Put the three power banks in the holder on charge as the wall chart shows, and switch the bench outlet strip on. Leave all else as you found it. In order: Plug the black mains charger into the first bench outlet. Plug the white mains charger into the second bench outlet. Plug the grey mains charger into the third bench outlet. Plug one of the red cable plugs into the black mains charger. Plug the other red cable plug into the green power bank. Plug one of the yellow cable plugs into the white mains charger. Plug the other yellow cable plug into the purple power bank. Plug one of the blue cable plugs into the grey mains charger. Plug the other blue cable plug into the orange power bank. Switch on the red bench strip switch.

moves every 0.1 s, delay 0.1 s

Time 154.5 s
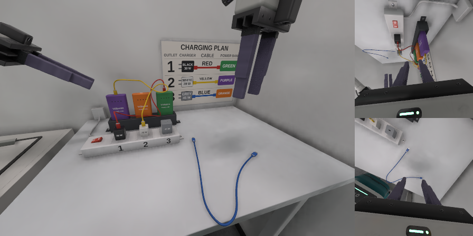C526 R541521321501600498581500559054e585486271 L438517337570559541450499587034e375521253 E497526

R489509506500473500500e492500504 L513505449489480514500
R489510506500472500500e494504508 L511506452487480513505
R489511506500472499500e493504508 L509504462486479512500
R489510506500473499496e491500504 L506501473485479511504
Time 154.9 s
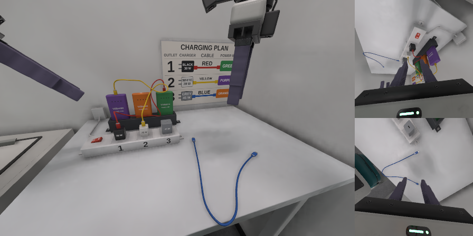C526 R536525324503600498550500587049e582487274 L443519317542577547426499567043e373514242 E497526

R489510507500473499500e492500504 L504499484483479510500
R490509507500473500497e494503507 L502498492482479509504
R489510506500472500500 L500497497482479508500
R489510506500472499500 L499496500483478507505
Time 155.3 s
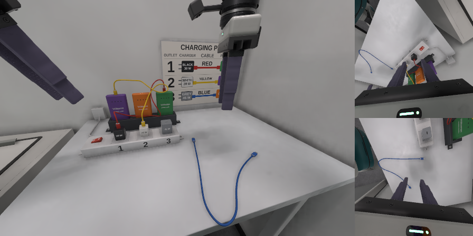C526 R532529327504600500510500599042e578488276 L444518310516592535408500540051e383499246 E497526

R489510506500473499500 L499496502482478505500
R489510506500473499496 L499496504482479503503
R489510506500473499500 L498496504484482502500e533484514
R489510506500472500500 L498496503487485501500e531482504
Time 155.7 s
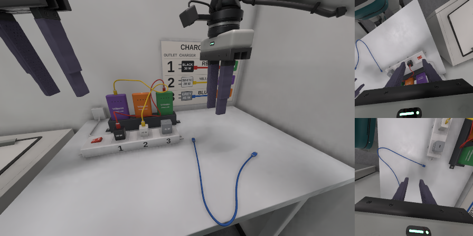C526 R527534329506600502469500595038e576491280 L444516311502599511400501508059e399490255 E497526

R489510506501472500500 L499497502492489501500e524484498
R489512506501473499495 L499498502495494500500e516490497
R488514506501473499500 L499499501498498500500
R488517506500473500500
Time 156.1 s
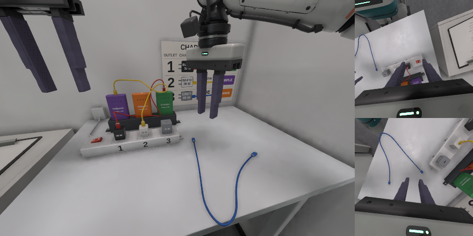C526 R522539332506600505433500574033e574494284 L443515312501600499400500494059e409483255 E497526

R489521506500473500500e501509507
R489527506501473500500
R490532506501477500500
R491532505501482500500
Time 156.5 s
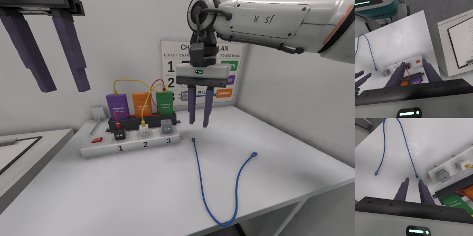C526 R517549335503600507409500541033e574498287 L443515312500600499400500494059e410483255 E497526

R494524503501488500500
R497514501500493500500 L500500500
R499506500
hold
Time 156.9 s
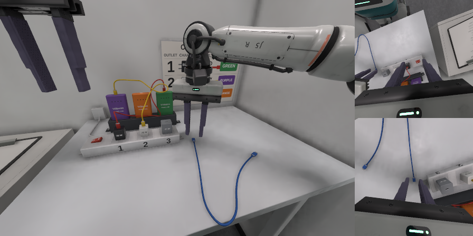C526 R515558336502600508403500525033e575503290 L443515312500600500400500494059e410483255 E497526

R500500500500500500500
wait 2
R500505500500500500489
R500510501
R500514501
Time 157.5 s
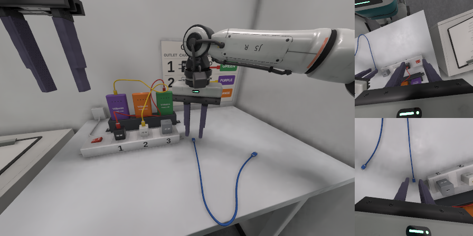C526 R515560336502600508403500525033e576504291 L443515312500600500400500494059e410483255 E497526

R500515500
R500512500
R500508500
hold
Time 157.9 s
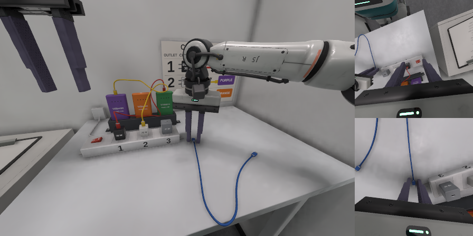C526 R515565336502600508403500525022e577506292 L443515312500600500400500494059e410483255 E497526

R500501500
R500501500501500500478
hold
hold
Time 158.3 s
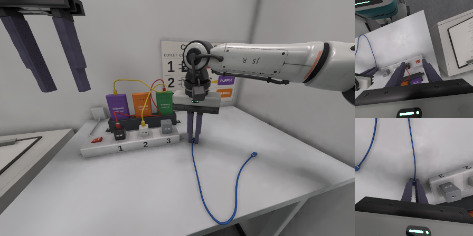C526 R515566336502600509403500525011e577506292 L443515312500600500400500494059e410483255 E497526

hold
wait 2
R500489500497503501500
R500476500495508502500e490491497
R498466499493515503500
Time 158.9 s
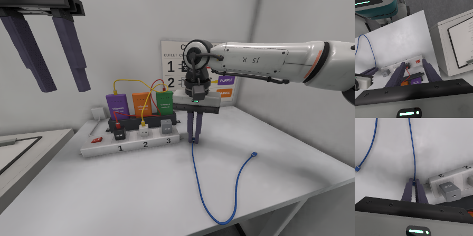C526 R515564336502600507404500527011e577506292 L443515312500600500400500494059e410483255 E497526

R497463498491521504500
R496469497491523505500
R495478496491524505500
R495484496492525506500
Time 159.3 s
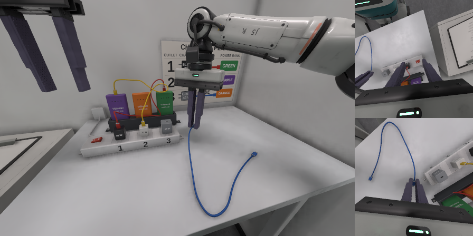C526 R514549335496600495415499553011e570502290 L443515312500600500400500494059e410483255 E497526

R494487496493526507500
R494488496494526507500
R494489495494525508500e515496495
R494490495495525509500e521495493
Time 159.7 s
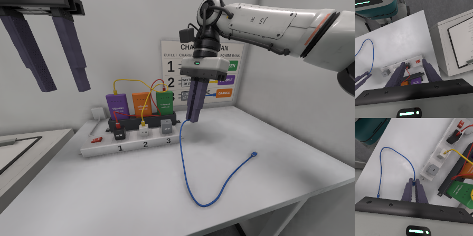C526 R511543334483598488442500581011e571502290 L443515312500600500400500494059e410483255 E497526

R494491495496525509500
R494492495497525509500
R494492495498525510500
R494492495499525510500
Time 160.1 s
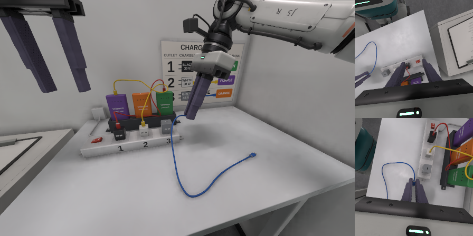C526 R508539331466594492477500597011e581500286 L443515312500600499400500494059e410483255 E497526

R494492496499525509500
R493491496500526509500e524492479
R494492495502526510500e523490476
R494492495503525510500
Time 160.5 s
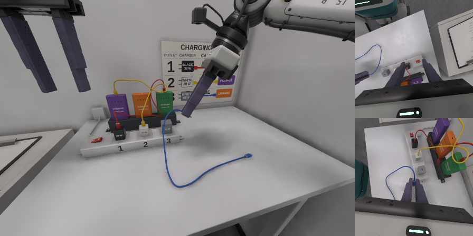C526 R505536329453588507515500599011e593498279 L443515312500600499400500494059e410483255 E497526

R494492496503525509500
R494492496504525509500
R493492497505525509500
R493493498507525509500
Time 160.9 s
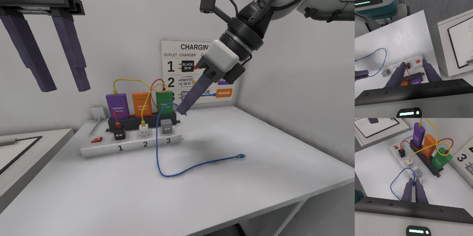C526 R503532327448580531551500586011e601493268 L443515312500600499400500494059e410483255 E497526

R493494500508524509500e496482477
R493495501510524509500e492484484
R492496503511523509500e486484489
R490496505514521509500e479484493
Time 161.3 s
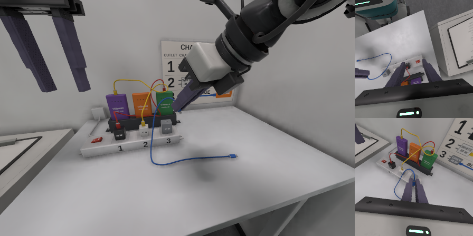C526 R500530327455567559579499561011e599485259 L443515312500600499400500494059e410483255 E497526

R490498510517519509500e474487502
R490501515520516510500e471494515
R489503519522512510500e467499524
R489506521523509509500e461502527
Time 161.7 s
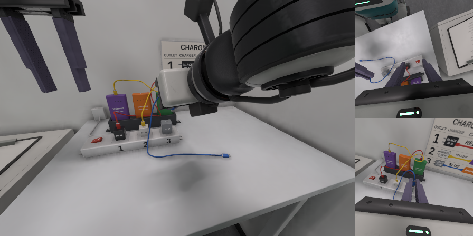C526 R496529331468544584593499537011e588480260 L443515312500600500400500494059e410483255 E497526

R490510519522506508500e456505528
R491515514517504506500
R494518508511503504500
R497516504
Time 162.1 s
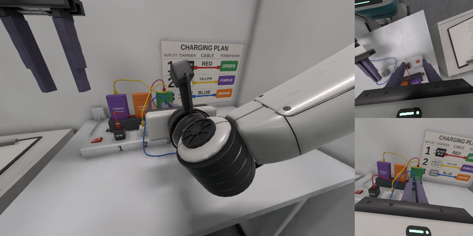C526 R491534339474514595596500527011e571483272 L443515312500600500400500494059e410483255 E497526

R499512501
R500506500500500500500
hold
hold
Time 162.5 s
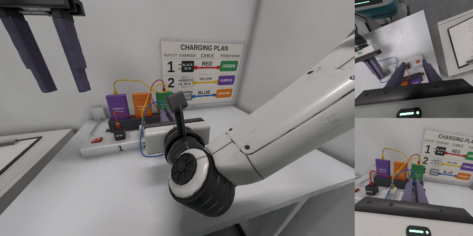C526 R490540340475509596597500525011e565486277 L443515312500600500400500494059e410483255 E497526

hold
hold
R501501500
R501503500501500500500
R501505501
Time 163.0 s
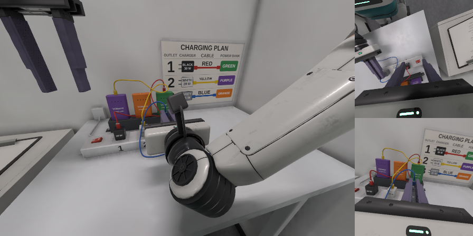C526 R491540340475509596597500525011e565486277 L443515312500600500400500494059e410483255 E497526

R501505501
R500504500
R500504500e497500500
R500505500e497500500
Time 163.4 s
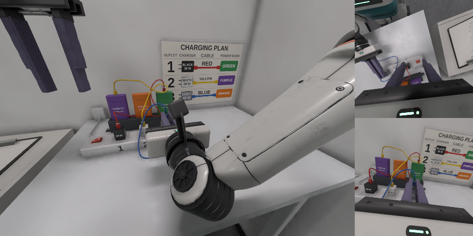C526 R491542340475508596597500525011e564487278 L443515312500600500400500494059e410483255 E497526

R500506500e498501501
R500508500498500499500e499502502
R500510500e500502503
R500512500e499502503
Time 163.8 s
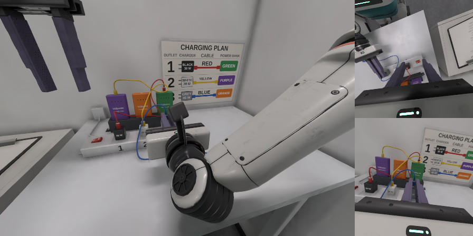C526 R491542340475507596597500525011e563487278 L443515312500600500400500494059e410483255 E497526

R500514501496500499500e499502503
R500514501495500499500
R500515501
R500515500495500498500
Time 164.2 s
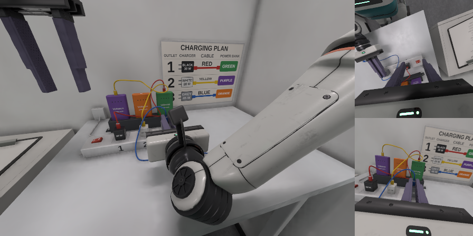C526 R491544340475508596597500525011e563488279 L443515312500600500400500494059e410483255 E497526

R500518501
R500520500494499498500
R500501501499500500500
hold
